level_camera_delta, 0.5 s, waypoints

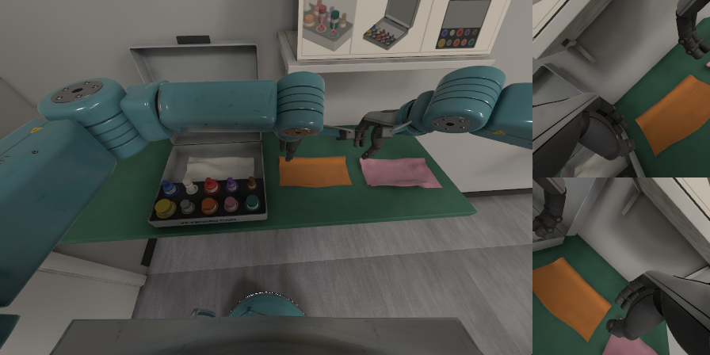R 256 336 339, 0 100 0, -6 0 100, 30, tips 15 25 124, 21 69 125, 4 69 125. L 55 336 327, 0 100 0, 6 0 -100, 20, tips 15 -29 124, 21 -64 125, 4 -64 125. Base. Camera 489, 0 81 59, 100 0 0

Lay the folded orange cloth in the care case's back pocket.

R501511515500500500500t500500500i500500499m500500500 L502511517500500500510t500505500i500495500m500495500 B500500500
